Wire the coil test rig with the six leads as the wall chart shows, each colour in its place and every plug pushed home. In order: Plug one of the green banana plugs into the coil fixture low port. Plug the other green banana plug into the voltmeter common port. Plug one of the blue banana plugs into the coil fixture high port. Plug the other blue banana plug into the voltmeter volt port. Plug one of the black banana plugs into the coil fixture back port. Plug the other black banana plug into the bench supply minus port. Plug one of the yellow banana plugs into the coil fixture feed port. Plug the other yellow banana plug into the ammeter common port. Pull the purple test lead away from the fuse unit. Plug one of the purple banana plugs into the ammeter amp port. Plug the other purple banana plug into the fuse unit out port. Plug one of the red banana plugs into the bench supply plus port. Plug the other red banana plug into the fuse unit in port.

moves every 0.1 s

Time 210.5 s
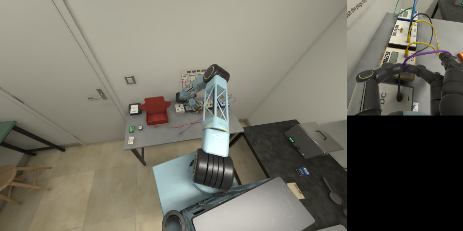C553 R566733467574564521528499404003t500484659i530594676m500511661r470594676e562599402

R500501500498500506500m500484490
Rt500512492m500481488
Rt500514491m500479486
Rt500516490m500476484
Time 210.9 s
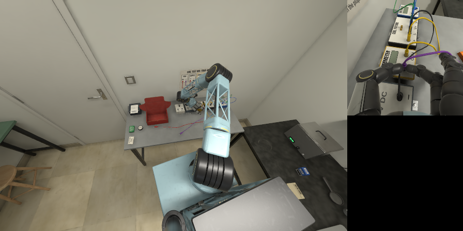C553 R566733467572567520528499404003t500484659i530594677m500511661r470594677e565598401

Rt500517489m500474482
Rt500519488m500472480
R500502499
R500503499
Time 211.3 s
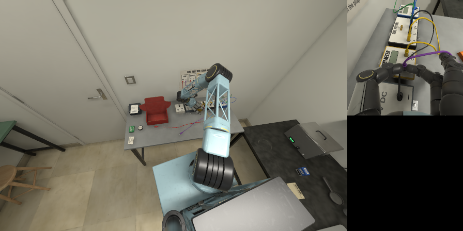C553 R566733467572567520528499404003t500484659i530594677m500511661r470594677e565598401

hold
R500504500
R500503500
R500504499
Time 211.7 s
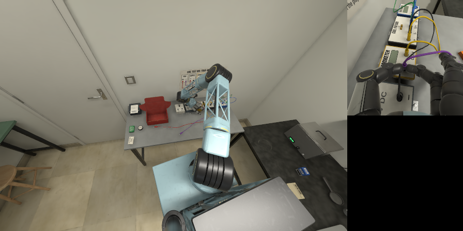C553 R566734467572567520528499404003t500484659i530594677m500511661r470594677e565598401

R500506499
R500508500
R500509500
R500510499e503510501
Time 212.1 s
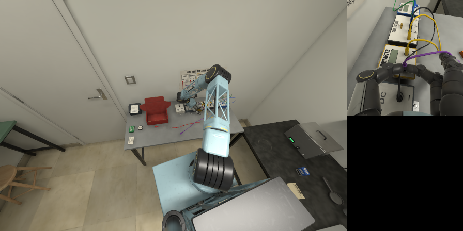C553 R566736467572567520528499404003t500484659i530594677m500511661r470594677e564599402

R500510499e502509501
R500509499
hold
hold
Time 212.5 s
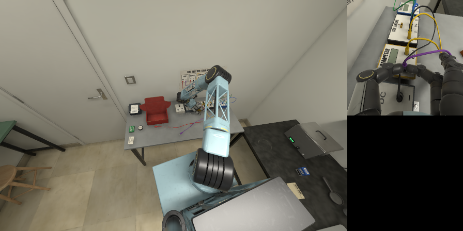C553 R566736468572567520528499404003t500484659i530594677m500511661r470594677e565601402

hold
hold
R501505499t500518488i500501499r500501500
Rt500512492i500508496m500480486r500508496
R501503499t500501497i500517491m500497494r500517491
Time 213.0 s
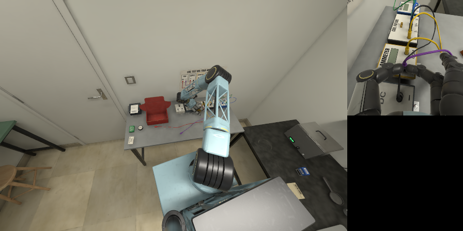C553 R566736467572567520528499404003t500484659i530598675m500511661r470598675e565600402

Rt500492500i500526484m500509498r500527482
R500502500t500491500i500522485m500511499r500522484
Rt500491500i500514489m500512501
R497497499t500493500i500507494m500506501r500506495
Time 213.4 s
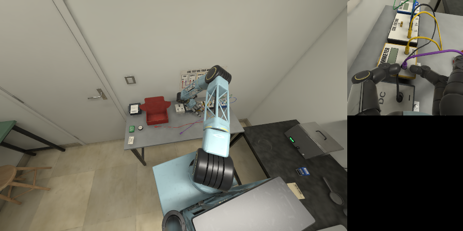C553 R566737467572567520528499404022t500476658i530623659m500522660r470623658e565601402

R494495498t500495499i500503497m500501500
R488490498
R484485498t500499500m500499500
R481474499t500502501
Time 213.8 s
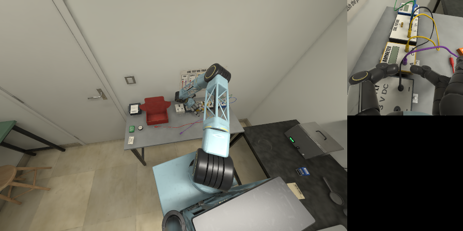C553 R562733466572567520528499404025t500473657i530624657m500522660r470625657e563598401

R480465498t500503501
R480465493498500504500
R481472486497499508500
R483485476495498512500t500501500e525475487
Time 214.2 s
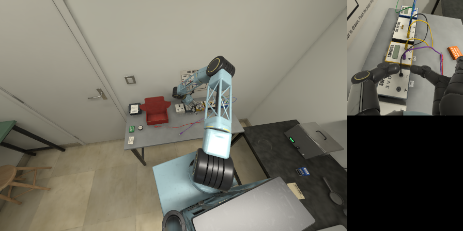C553 R552720462567572520530499405022t500476658i530625657m500522660r470625657e563586399

R484496467493497516500
R484503462491497518500
R484504462491497519500
R483506461491497519500
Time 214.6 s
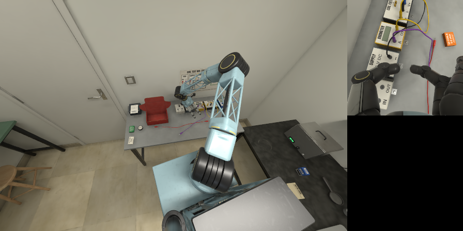C553 R545721447547587514535496406022t500476658i530625657m500522660r470625657e577579393

R484506462491497520500
R484505462490496520500
R484505462490496519500e542505481
R483506462489496519500e543511481
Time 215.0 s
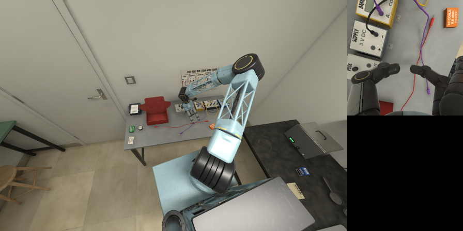C553 R538723432524597504541494409022t500476658i530625657m500522660r470625657e592577386

R484507462489496519500e543516481
R484507462489496519500e541521482
R483507462489496519500
R483506463488496518500
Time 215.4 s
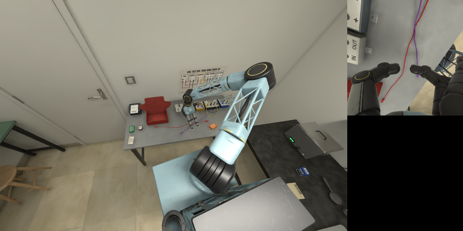C553 R531725416500600490549492413022t500476658i530625657m500522660r470625657e607584379

R483506463488495518500
R482507462488495518500
R483508462488495518500
R483508464487496517500
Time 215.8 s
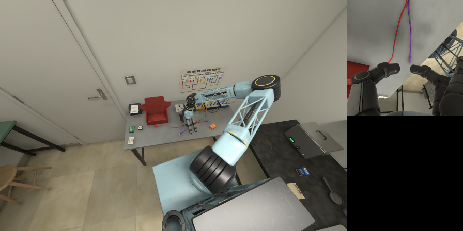C553 R524727401479594474557490418022t500476658i530625657m500522660r470625657e620597373

R484509466488496516500e527550484
R486514472490496513500
R491519479493497510500
R495521489
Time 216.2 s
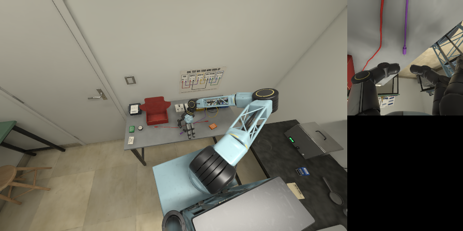C553 R519733390466586462562490422022t500476658i530625657m500522660r470625657e628614368

R498517495498500502500
R499510499
hold
hold
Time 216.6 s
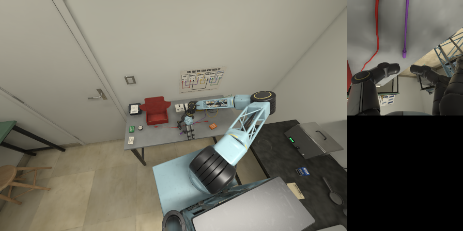C553 R519737390465585461562490422022t500476658i530625657m500522660r470625657e628619368

hold
R500502500
R501506500
R501510500
R501514500
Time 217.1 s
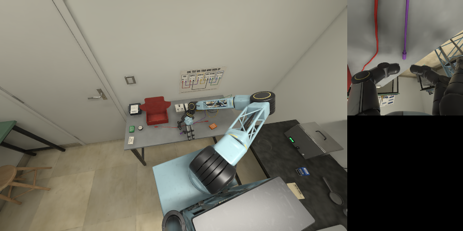C553 R519739390465585461562490422022t500476658i530625657m500522660r470625657e628620369

R501515499501500500500
R501515499
R501512500
R500509500
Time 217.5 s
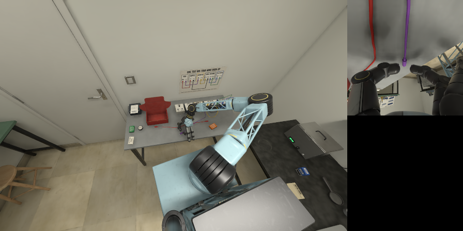C553 R519745390465585462562491422022t500476658i530625657m500522660r470625657e627624369

hold
hold
hold
R500501500
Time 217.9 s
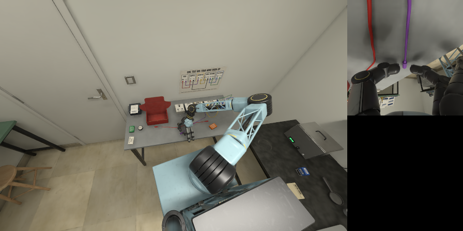C553 R519746390465585462562491422022t500476658i530625657m500522660r470625657e627624369

R500503500
R500504500
R500505500
R500505499
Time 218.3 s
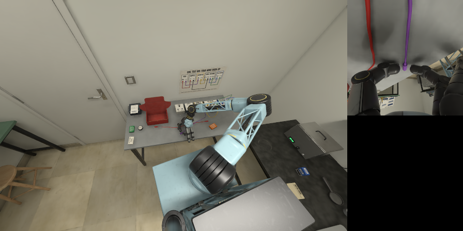C553 R519748390465585462562491422022t500476658i530625657m500522660r470625657e627625369

R500505499
R500505500
R500499500
hold
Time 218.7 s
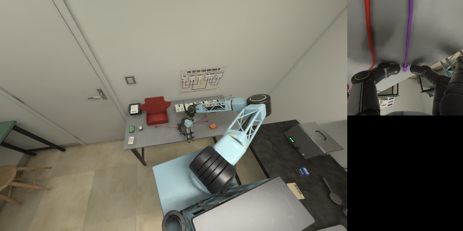C553 R520748390465586462562491422022t500476657i530625657m500522660r470625657e627626369

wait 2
R500500500
hold
R500500499t500503500m500497500
Rt500505500m500496500
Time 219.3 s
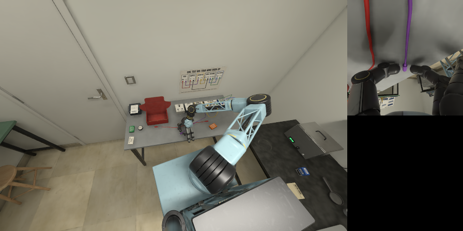C553 R519748390465586462562491422021t500476658i530625657m500521660r470625657e627626370

R499500499m500496500
Rt500504500m500496500
Rt500503500m500496500
Rt500503500m500496501
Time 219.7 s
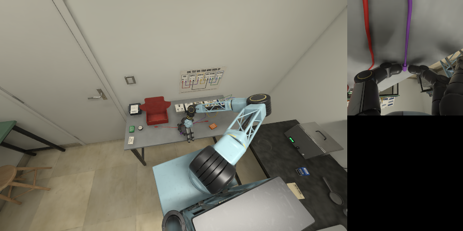C553 R519748390465586462562491422011t500481658i530625657m500516660r470625657e627625370

Rt500504500m500496501
Rt500504500m500495500
Rt500504500m500495500
Rt500501500m500498500
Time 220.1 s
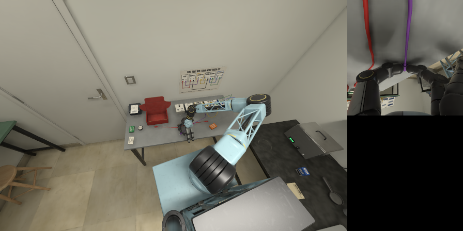C553 R519748390465586462562491422004t500484659i530625657m500512661r470625657e627625370

Rt500505496i500497503m500491494r500497503
Rt500510493i500493506m500483488r500493506
Rt500514490i500493506m500476483r500493506
Ri500492506r500492506
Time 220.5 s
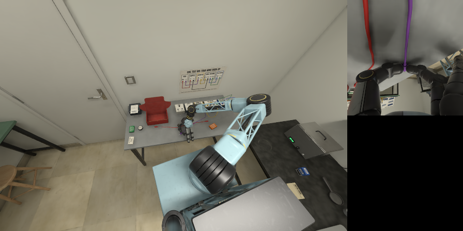C553 R519748390465586462562491422004t500485658i530619661m500512661r470619662e627625370

Rt500513492i500492506m500480487r500492506
Rt500509494i500492506m500485491r500492506
Rt500508495i500492505m500486492r500492505
Ri500492505r500492505
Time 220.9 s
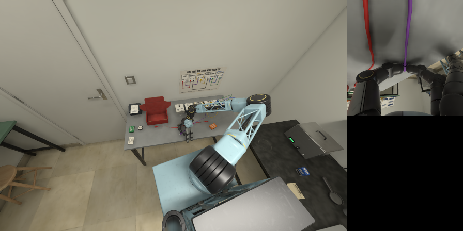C553 R519748390465586462562491422004t500485658i530612667m500512661r470611668e627625370

Rt500510494i500492505m500484491r500492505
R500498500t500512493i500492505m500481489r500492505
R500495500t500513491i500492505m500479486r500493504
R499490501t500515490i500492505m500476484r500496502
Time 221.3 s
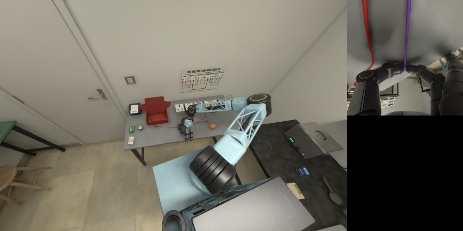C553 R519747390465586462562490422004t500485659i530607670m500512661r470601674e627625370

R500485501t500516489i500492504m500474482
R500479502t500517489i500494503m500473481r500499500
R501475503501500499500t500514491i500495502m500477485r500497501
R500475508504499496500t500511493i500493503m500483489r500495502
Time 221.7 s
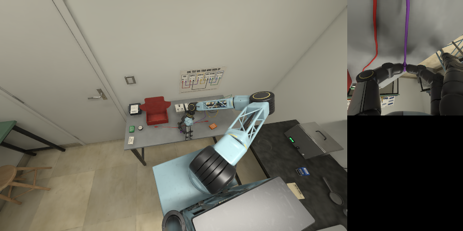C553 R519739390466586462562491422004t500484659i530599675m500512661r470598675e627619369

R500479515507498492500t500508494m500487492r500495502
R500485521510498488500t500510493m500484490
R500489524512497486500t500509495m500487492
R501490526513497485500t500509494i500501500m500485491
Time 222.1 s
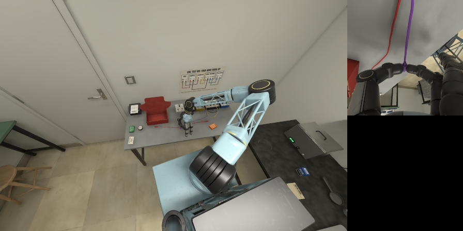C553 R520733398479594473563492423004t500484659i530593677m500512661r470593677e619603375

R500490526513497485500t500511493i500501499m500483489r500501500e462462521
R501491526513497485500t500513492m500480487r500501499
R501491526513497486500t500514490i500501499m500478485
R501490526514497486500t500516489m500476483
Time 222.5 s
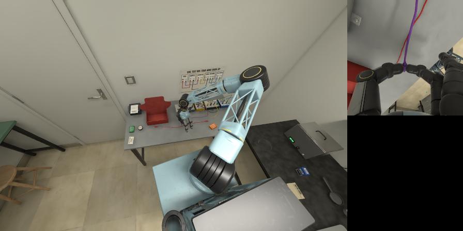C553 R520730407497599488564492424004t500484659i530593676m500511661r470594677e603588383

R500491525514497486500t500517488m500474481
R500491525514496486500
R500492526514496486500
R501491526515497486500
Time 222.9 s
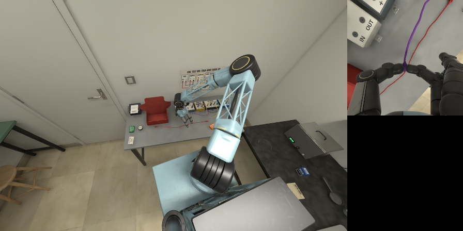C553 R521726419517598509567495426004t500484659i530594676m500511661r470594676e587579388

R501492525515497486500
R500492525515496486500e462495512
R501493525514496486500e464500512
R501492525515496486500e464502512
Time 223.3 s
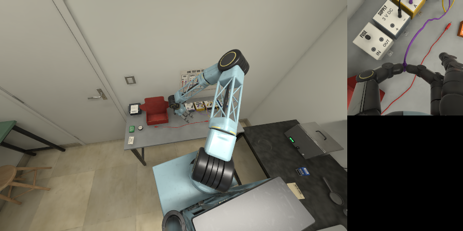C553 R521722430534590529570497429004t500484659i530594676m500511661r470594676e573575392

R501492525515496486500
R501493525516496487500
R501494525516496487500
R502494525515496487500
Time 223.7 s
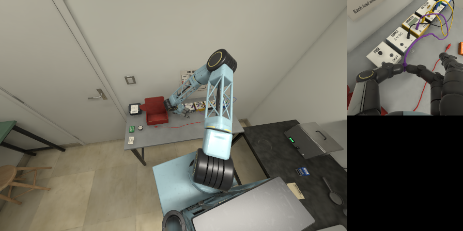C553 R522719441546574549573499432004t500484659i530594676m500511661r470594676e559577396

R501494524515496487500
R501497524514496488500
R500501523512497490500
R500509522508498493500
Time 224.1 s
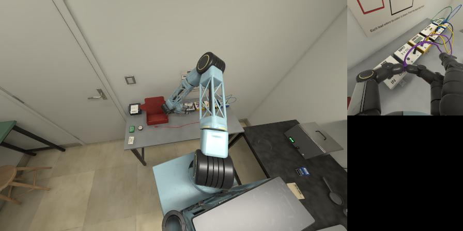C553 R522717451553556563577500436004t500484659i530594676m500511661r470594676e548582400

R499515520505499496500
R499516516
R499513510
R500507505
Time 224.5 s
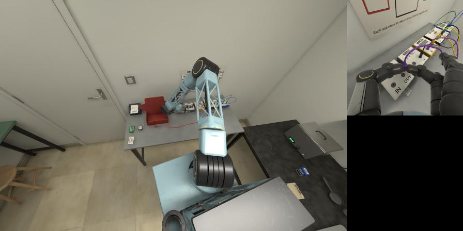C553 R522723458555552566577500436004t500484659i530594676m500511661r470594676e544590402

Rt500515490i500499501m500478485r500499501
Rt500511492i500496502m500483489r500496502
Rt500509494m500487492
Ri500499500r500499500
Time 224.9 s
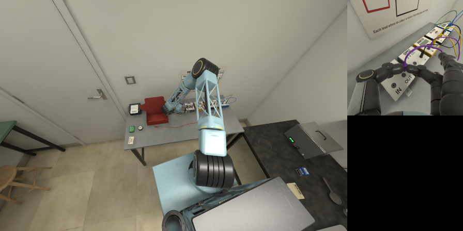C553 R522723459554552566577500436004t500484659i530592678m500511661r470591678e544590402

Ri500501499r500502499
R500502500e502505501
R499506500501500499500i500502499
R500511500
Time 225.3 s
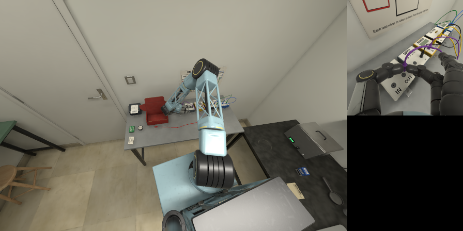C553 R522724459555551566577500436004t500484659i530592677m500512661r470593677e544592403

R499515500501500499500
R501516500501500499500
R501514501
R502511501
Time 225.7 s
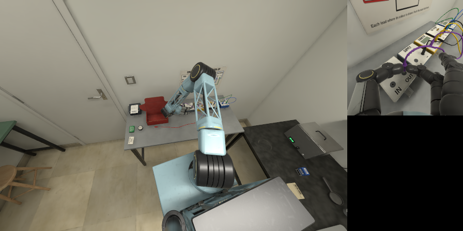C553 R522730459555550567577500436004t500484659i530593676m500512661r470593677e542598404

R501508501
R500505500
R499504499
R499503498498500502500
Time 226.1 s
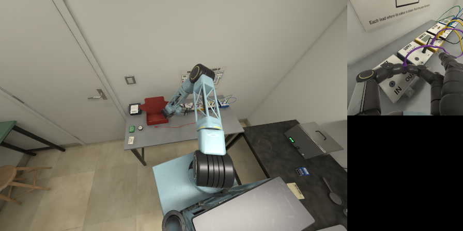C553 R522733459555550567577500436004t500484659i530593676m500512661r470593677e541600404

R499502498495500504500
R499501499492500506500t500510493i500501500m500484490r500502500
R500501500492500506500t500509494m500486491r500501500
R500501500494500505500m500487492
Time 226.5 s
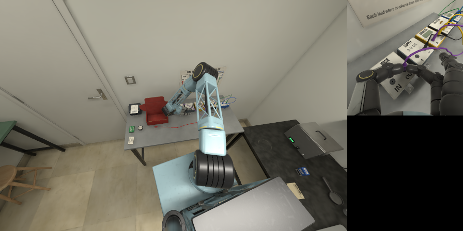C553 R521733459552559562577500436004t500484659i530594676m500512661r470595676e546596404

Rm500486491
Rt500511493m500483489
Rt500513492m500480488
Rt500514491m500478486
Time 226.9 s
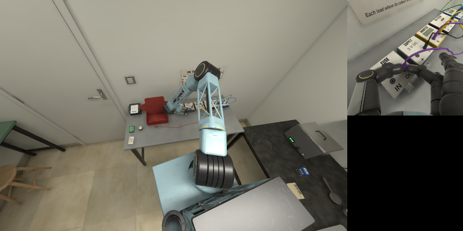C553 R522733459550561561577500436004t500485659i530594676m500512661r470594677e548595403

Rt500517489m500475482
R500502500t500517488m500474481
hold
R500503499
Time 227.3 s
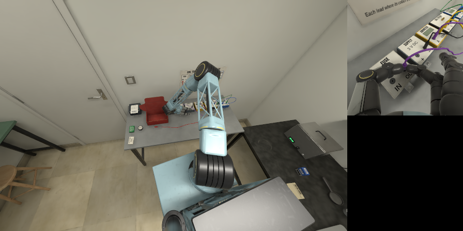C553 R522734459550561561577500436004t500485659i530594676m500512661r470594677e548595403

R500503499
R500503499
R500503500
R500505500
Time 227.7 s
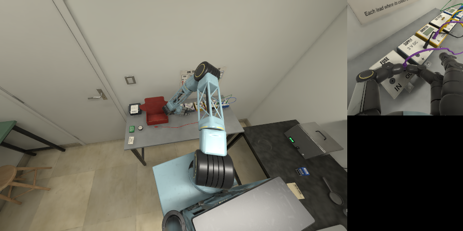C553 R522734459550561561577500436004t500485659i530594676m500512661r470594677e548596403

R500507500
R500508499
R500509499
R500511499
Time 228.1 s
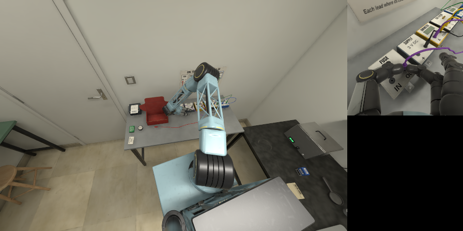C553 R522736459550561561577500436004t500485658i530594676m500512661r470594677e547597404

R500509499
hold
hold
R500506500
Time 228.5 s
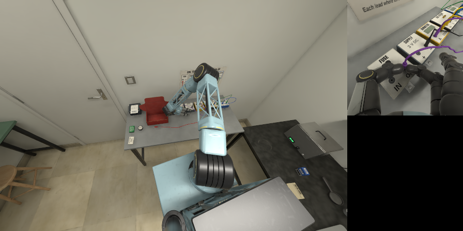C553 R521737459550561561577500436004t500485658i530594676m500512661r470594677e547598404

hold
hold
R500503500t500509495m500485492
R500502500t500499500m500499500
R500500500m500501500
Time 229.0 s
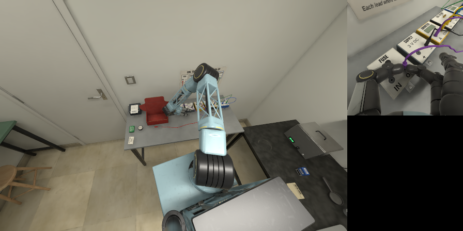C553 R521737459550561561577500436004t500484659i530594676m500512661r470594677e547599404

Rt500499500
R500499500t500499500m500502500
R500498500t500497500i500511494m500504500r500511494
R500495500t500494500i500517491m500507500r500519490
